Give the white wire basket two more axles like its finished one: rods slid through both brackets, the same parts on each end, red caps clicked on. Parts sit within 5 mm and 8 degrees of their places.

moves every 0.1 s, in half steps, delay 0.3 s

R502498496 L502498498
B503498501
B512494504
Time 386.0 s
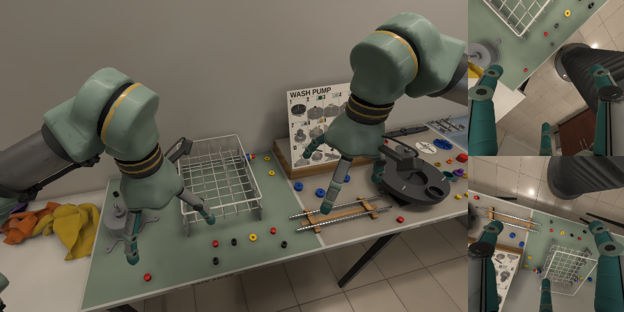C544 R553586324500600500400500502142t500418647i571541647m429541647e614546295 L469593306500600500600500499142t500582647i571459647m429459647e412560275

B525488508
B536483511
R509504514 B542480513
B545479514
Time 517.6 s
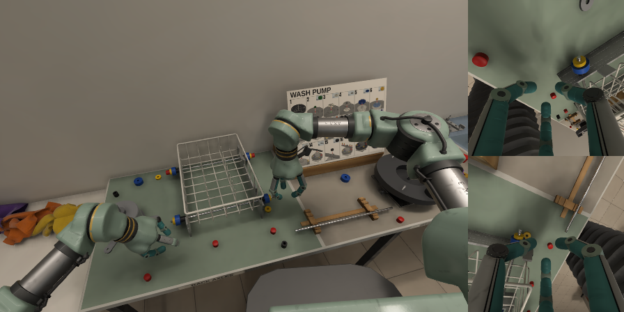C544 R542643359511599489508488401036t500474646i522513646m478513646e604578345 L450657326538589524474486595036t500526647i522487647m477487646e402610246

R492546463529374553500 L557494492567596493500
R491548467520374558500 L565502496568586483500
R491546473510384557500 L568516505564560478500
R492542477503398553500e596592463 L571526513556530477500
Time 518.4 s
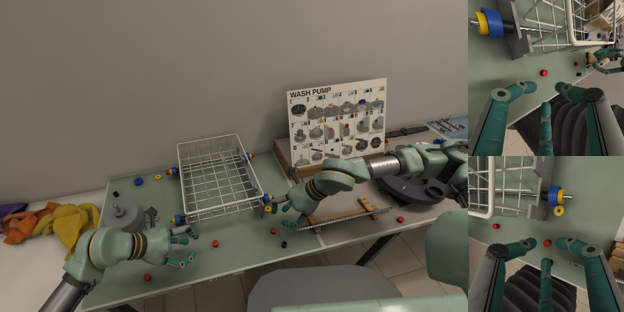C544 R538657346452588506587548492036t500474646i523513646m478513646e636596340 L469656323565567536551427545036t500526647i522487647m477487646e408628237

R487538491494464520500 L546542523515482491500
R491526493497480512500 L529530515509490495500
hold
R498504496
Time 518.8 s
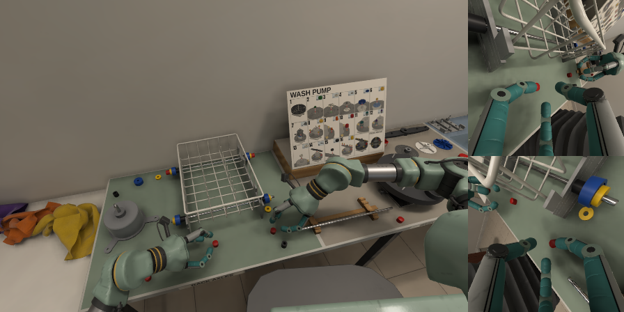C544 R536663343437575481572566522036t500474646i523513646m478513646e640607337 L479663328566552554540415534036t500526647i522487647m477487646e418646231

hold
hold
hold
R502498498
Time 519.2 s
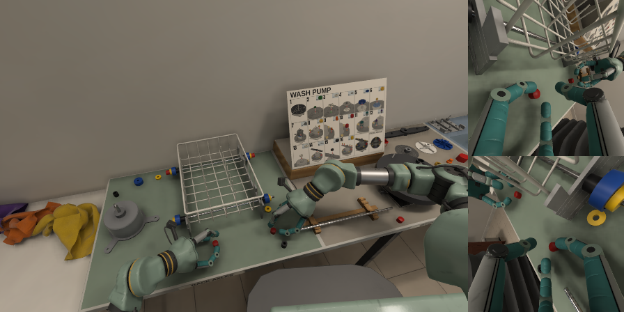C544 R535666343436572474567569527036t500474646i523513646m478513646e639612337 L483667330565549559536413533036t500526647i522487647m477487646e422651230

hold
L500498498
L498498498
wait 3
R500500498 L502498498
R496510496t500502499i497498499m502499499 L506508499m501501500
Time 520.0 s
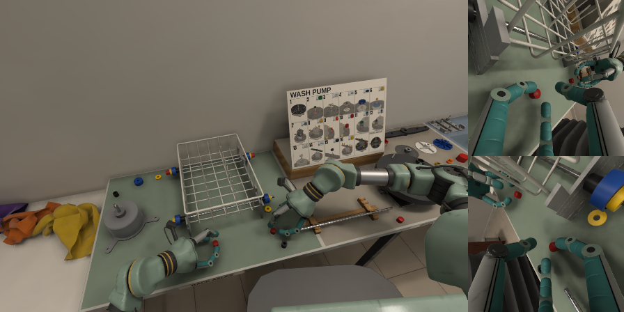C544 R534667343436572474567569527036t500474646i523513646m478513646e639612337 L482667330565549559536413533036t500526647i522487647m477487646e422651230

R491520491t500505499i494496498m506497498 L512518501
R489526489t500501500i498499500m501499500 L514522503
R491526491t500503499i496498499m504497499 L514522505
R495518493t500498501i503502502m497502502
Rt500498501i503502501
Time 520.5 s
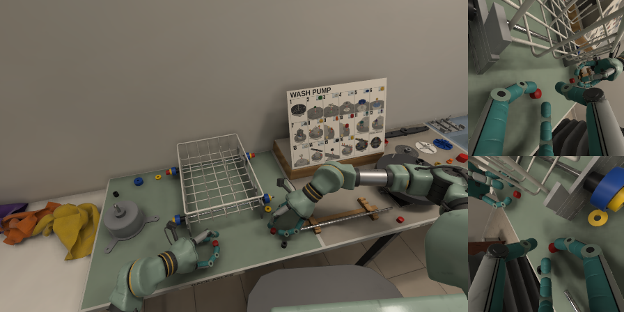C544 R534668342436572474567569527031t500476646i520511645m480512645e638613337 L483668330565549559536413533035t500526647i522487647m478487646e423652230

hold
L502498498
hold
hold
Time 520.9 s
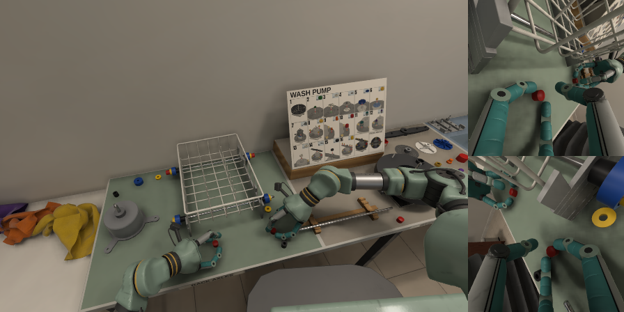C544 R532671341436572474567569527031t500476646i520512646m480512646e637615337 L484671331565549559536413533035t500526647i522487647m478488646e424654230

R500500498t500505500i496498500m505497500 L502500498t500495500i493504500m504502500
Li491505500
R500502498t500505500i496498500m505497500 L502502498t500495500i495503500m504502500
Rt500505500i496498500m505497500 L502498498t500495500i496502500m504502500
R502494498t500504500i496498500 L502490498t500495500m504502500
R502488498502502500500t500501500i499499500m502499499 L498478496t500499500m501500500
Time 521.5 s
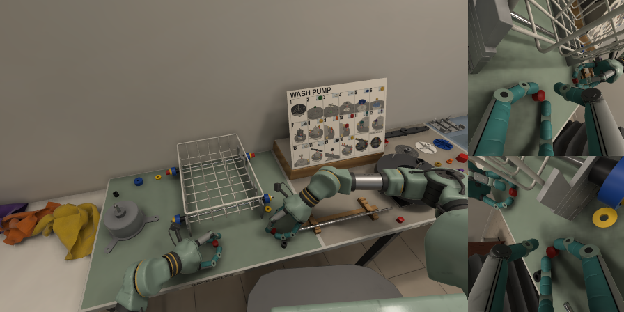C544 R532672341436572474567569527027t500479647i519511647m481511647e636615337 L484672331565549559536413533027t500522647i518490647m481489646e424654230

R506472501500508498500t500502498i495497497m506497496 L485454492495502506500t500498499i494503497m504502498
R510460503501516494500t500503498i494497497m507496496 L469432487493506511500t500497498i492504496m506503497
R515456510499536488500t500505498i492497497m508496497 L444410480486512523500t500495498i491505496m508504497
R519462514498556480500 L424396478479516532500
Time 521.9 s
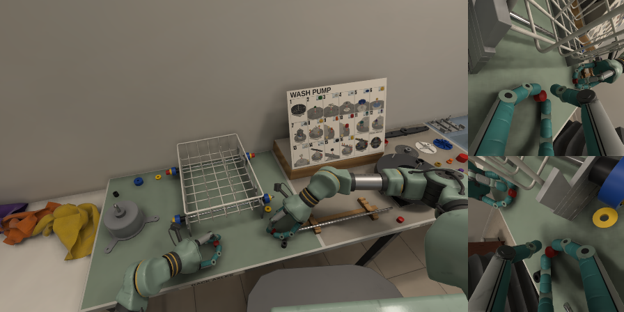C544 R532672341436572474567569527020t500483647i517509647m484509647e636615337 L484671331565549559536413533020t500517647i516491647m483490647e424653231

R520470518497576474500i493498497e510456503 L414390477474514540500
R520476522493588471500e495462508 L414392479472506543500
R520478526489600467500 L421400486465486545500i493501497
R517480530485608464500 L426410495455460546500
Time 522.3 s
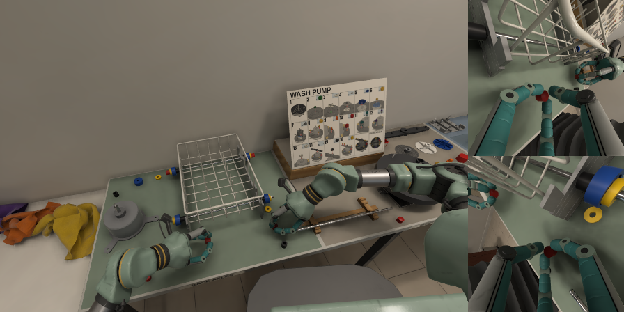C544 R534666343437576484574565516014t500488644i516507646m486505646e639609337 L477660329562558553546419536014t500513645i514495646m484493646e414640234

R517480534482614462500 L437424506447430543500
R517484536478618460500 L448438517442406536500
R516484538472618459500 L459456524441390528500e510260622
R518486538466618460500 L469468531440380516500e536284628
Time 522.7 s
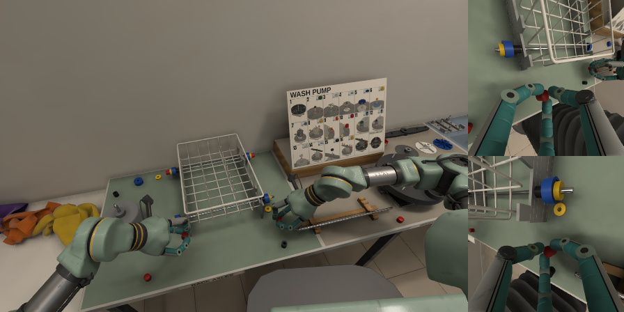C544 R537664347449586508582551474014t500488644i516507646m486505646e637603339 L463645326545579541561439551014t500512644i514495646m484493646e403616243

R518486538459616466500 L477480534441376506500e546336623
R519486536453616471500 L480490536444372496500
R519488536448616479500 L480500536449372487500
R518488538445616485500 L478508536454370479500
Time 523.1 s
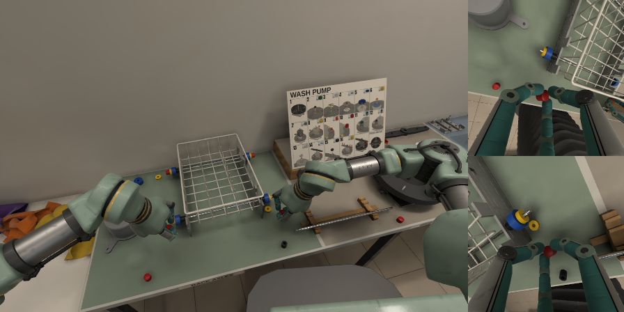C544 R540662354478596518558527423014t500488644i516507646m486505646e623596344 L454638329511596527530471591014t500512644i514496646m484493646e402581260

R518490538442616494500 L475518534460372476500
R518492538443616504500 L473530533467372473500
R520494538444616515500 L469546531475374473500e490548515
R520498538449616525500 L467562531480376476500
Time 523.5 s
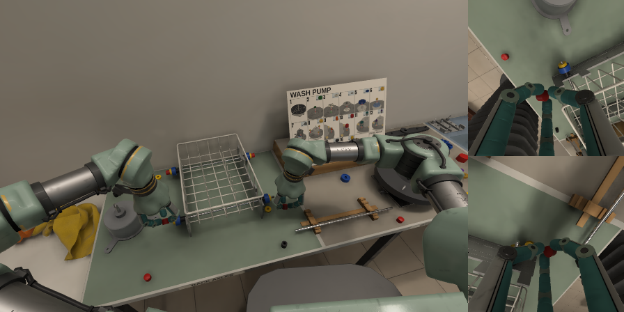C544 R544661360498600498502498400014t500488644i516507646m486505646e614595346 L450638334506600502463500593014t500512644i514496646m484493646e409567275

R516502538457612532500 L465574527484382480500
R513506535468606537500 L465582525487388485500e490544501
R505510531478594536500 L470580521489402487500e494530501
R499516526489580533500 L474574518493416489500e498518504
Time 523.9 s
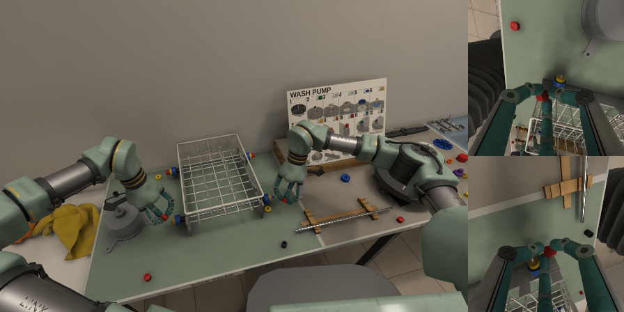C544 R545660365487596475450472418014t500488644i516507646m486505646e616603345 L446643339520598495419520555014t500512644i514496646m484493646e408572278

R494522518493560525500 L483564512495438491500e501510510
R493528511498538516500 L491554509499460494500e505500515
R494526503499520508500 L498538504498478496500
L502522500
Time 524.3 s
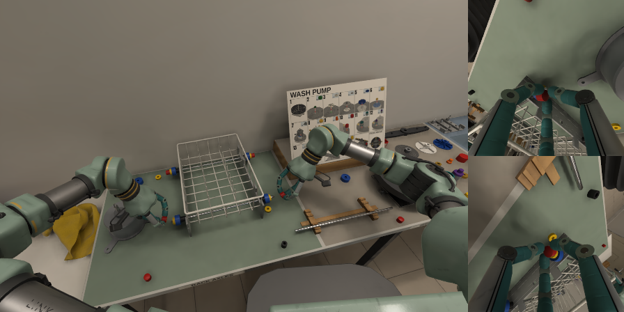C544 R545661371452585477423447466014t500488644i516507646m486505646e628617340 L441657344530595503405530494014t500512644i514496646m484493646e406578277

L502508498500496500500
hold
hold
hold
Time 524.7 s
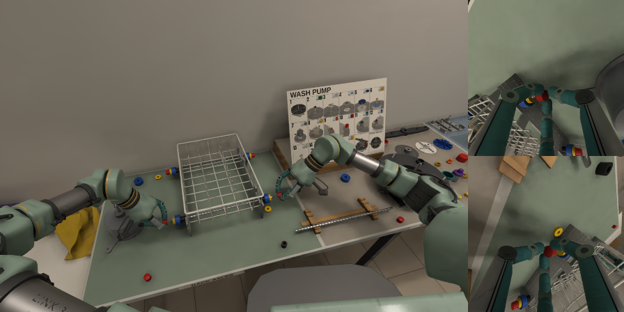C544 R544665373443581484422441480014t500488644i516507646m486505646e631624337 L440665345532594507409533477014t500512644i514496646m484493646e407578278

R502498498 L502496498
hold
hold
L504494498
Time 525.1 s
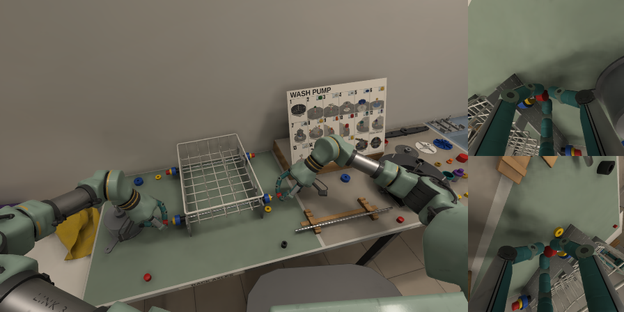C544 R544666373443581485422441480014t500488644i516507646m486505646e632624336 L440665345532594508409533476014t500512644i514496646m484493646e407578278

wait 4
R494496495500500504500 L506496497503498494500
R486494495499502508500 L512494497505498488500
R484494494 L514494497
R486496495 L514496497
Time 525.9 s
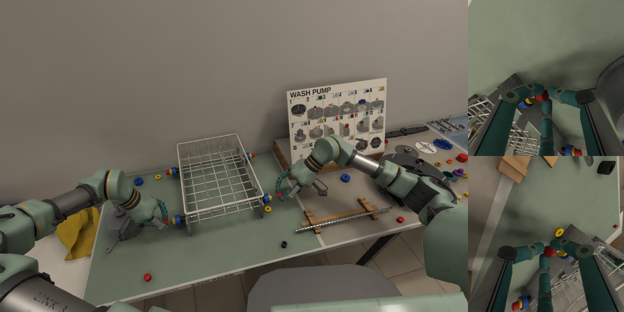C544 R544666373443581485422441480014t500488644i516507646m486505646e631624336 L440665346532594508409533476014t500512644i514496646m484493646e407578279

R490498495
L508498499e505492511
R498500496 L506498499e507488513
L504500498e508486517
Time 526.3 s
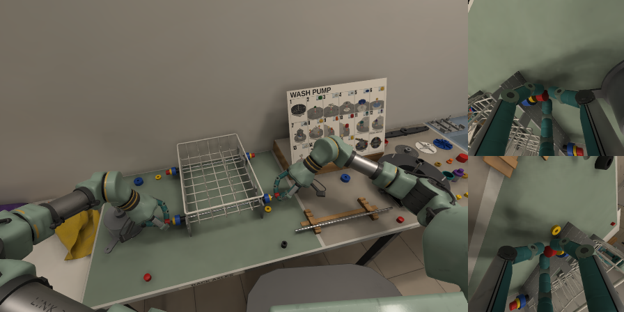C544 R542665372441579485423439480014t500488644i516507646m486505646e631625336 L441664346536593510410538476014t500512644i514496646m484493646e406580277

R500502496
R500500498500500502500 L504500498500500498500
R500502498499500510500 L504500498503498490500
R498502498496500520500 L504502498506498480500
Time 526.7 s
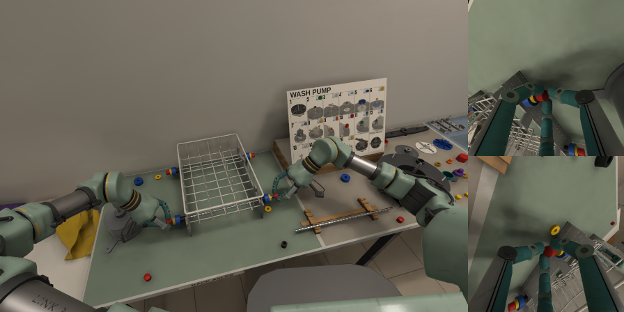C544 R541666372440579485424438481014t500488644i516506646m486505646e630626336 L442665346537592510411538476014t500512644i513496646m484493646e406578278

R498504496493500527500 L504502498507500475500e493524491
R494504495493500529500 L506500499509500473500e496518498
L506500499506500479500
hold
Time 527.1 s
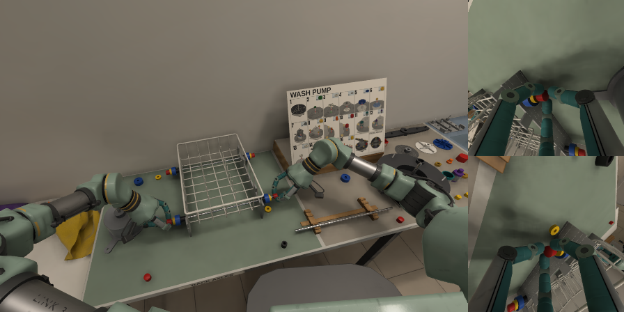C544 R540666372437576484426435481014t500488644i516506646m486505646e631628335 L443665346540591511412542476014t500512644i513496646m484493646e406579277

R500498498499500506500
hold
hold
R502496498
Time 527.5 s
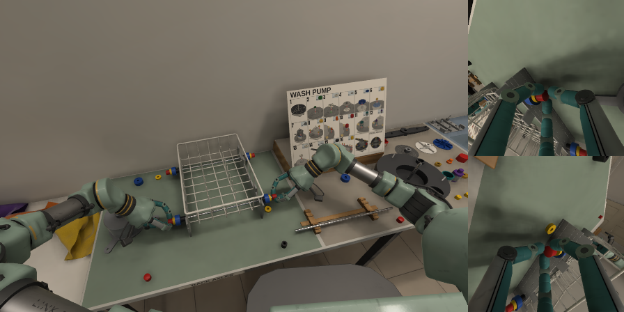C544 R539667372429568482435426483014t500488644i516507646m486505646e632633333 L444666346551585514418553478014t500512644i514496646m484493646e405582276

hold
hold
hold
L504496496
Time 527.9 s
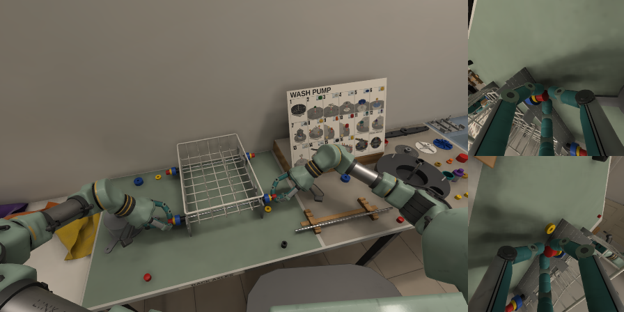C544 R539667372428567482436425483014t500488644i516507646m486505646e632633332 L444666346552584514419554478014t500512644i514496646m484493646e405582276

hold
hold
hold
hold
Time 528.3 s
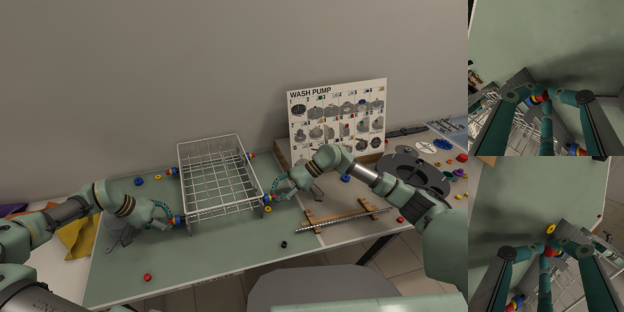C544 R539667372428567482435425483014t500488644i516507646m486505646e632633333 L444666346552584514419554478014t500512644i514496646m484493646e405582276

hold
R500498496m507499497
R498498496500498498500t500497501i495500499m504501498 Lt500502501i496499499m505500498e505492513
Rt500493502i500503500m499504500 L504498498t500507502i501496500m501498500
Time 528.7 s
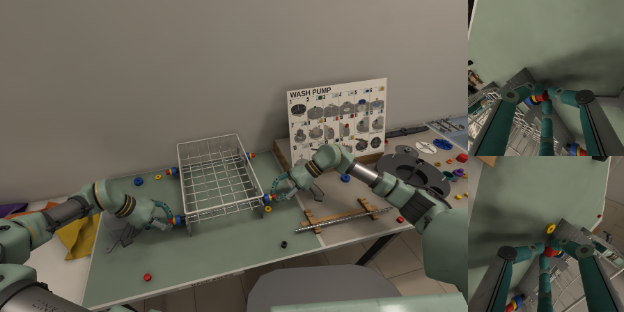C544 R539667372428567482435425483014t500488644i516507646m486505646e632633333 L444666346552584514419554478014t500512644i514496646m484493646e405582276

R500496498t500490502i502504500m496506500 L504496498t500509502i505494501m498496500
R504488498500500500500i503504501m496505501 L504490498i505494500m497496500
R504478496i503504501 L504482498i504495500e505486509
R504468496i501501500m498501500 L508476501i502498500
R501466494 L510474503
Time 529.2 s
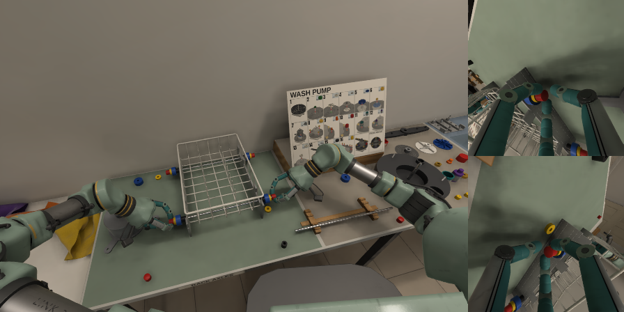C544 R539667371429567481435426483021t500482646i517508646m484508646e631633333 L444666346552584514419554478021t500518646i516493646m483491647e405581276

R492474495 L514480503
R486484495 L514488501
R482492494 L516494502m501500500
R485496492 L516496502
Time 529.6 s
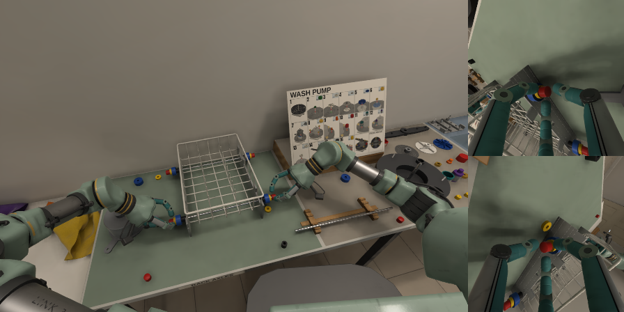C544 R539664371428567481435426483028t500478646i519511646m481511647e632631333 L445664346552584514419554478028t500521647i519489646m481489647e406579277

R485496492 L518496502
R485496492 L520496502
R481498490 L522496502
R479498490t500503500 L524498502
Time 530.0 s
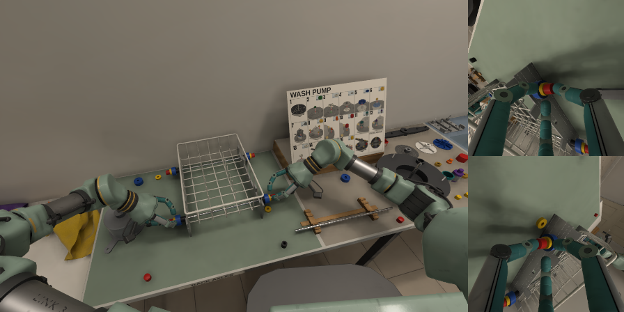C544 R536662371428567481435426483028t500478646i519511646m481511646e630631334 L447662347552584514419554478028t500522647i519488646m481489647e406578278

R481500490 Lt500495499
Rt500506499 L518500500t500492498
Rt500507499 Lt500490498
Rt500508499 Lt500488497
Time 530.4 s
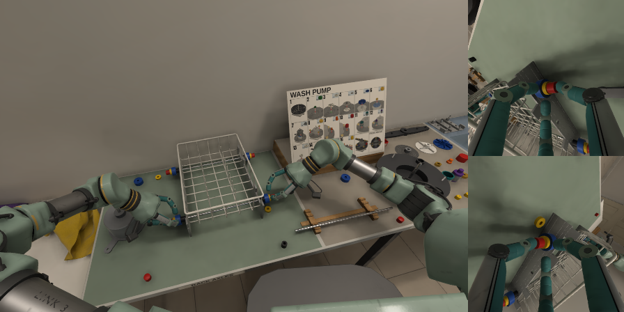C544 R536661371429568482434427483031t500474647i519511646m481511646e630630335 L448662348551585515418553478032t500528648i519488646m481489646e407577279

Rt500508499 Lt500487497
Rt500509499 Lt500486497
Lt500485496
Rt500510498 Lt500484496
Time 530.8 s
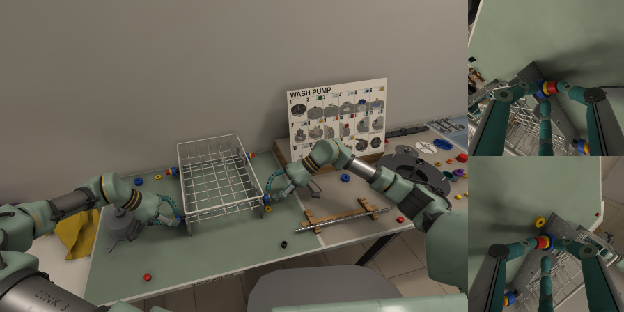C544 R535661371429569482434427483031t500474647i519511646m481511646e629630335 L449662348550585514418552478033t500529648i519488646m481489646e407576279

Rt500510498 Lt500484496
Rt500511497 Lt500483495
L518500500t500483495
R477500488t500511497 L524500500t500482494
R471500487t500512497 L530498503t500482494
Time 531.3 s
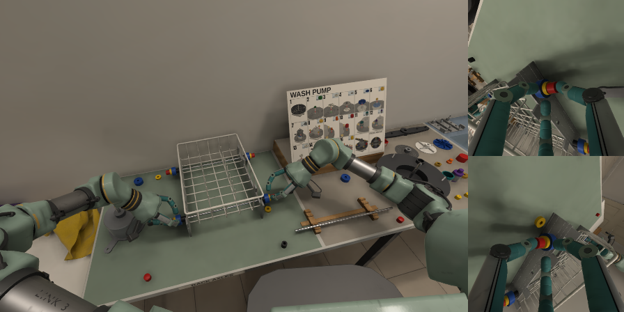C544 R535661371430569482433427483030t500475648i519511646m481511646e629630335 L448662348550585514418552477031t500526648i519488646m481489646e407576279

R465500485 L536498504t500481494
R460500482 L540498506t500480493
R458502482t500513496 L542500506t500478493
R456502480t500515496 L542500506t500476492
Rt500517495 Lt500473491
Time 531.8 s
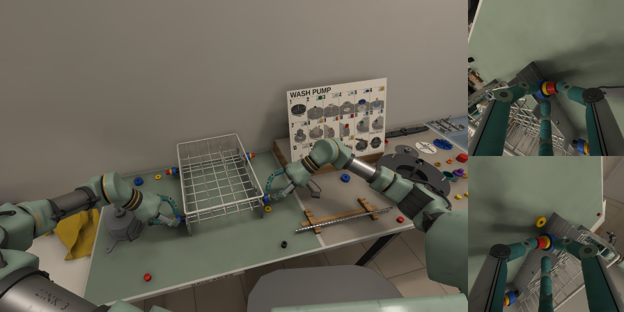C544 R535661371430570483433428483030t500475648i519511646m481511646e629630335 L449662348549586514417551477032t500528648i519488646m481489646e408576280

Rt500519495 L538504504t500470490
Lt500468489
Rt500521494 Lt500466488
Rt500522494 L538504504t500466487
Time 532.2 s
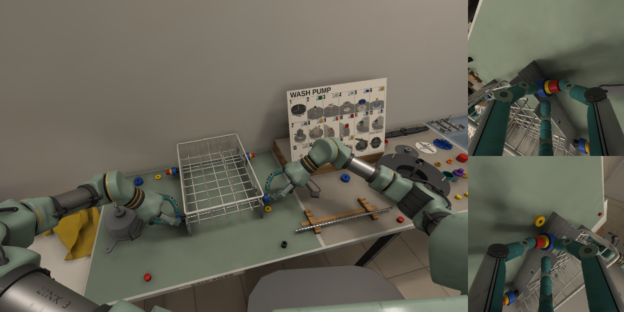C544 R535661371431571484431429483032t500472648i519511646m481511646e628629336 L450661348548587514417550477035t500532649i519488646m481489646e408574281

Rt500523493 Lt500466487
R466504483t500513496 L532504503t500479493m500501500
R493504489t500509497i496497498m505497498 L505504494t500486495i495503498m505503498
R522504496i494496497m507496497 L473504487t500486496i493504497m507504497
R534504501i494497498 L459502484t500486496
R536498504 L457494484t500490497
R534486505t500504499i498499500m502499500 L469480491500500498500i498502499m502502499
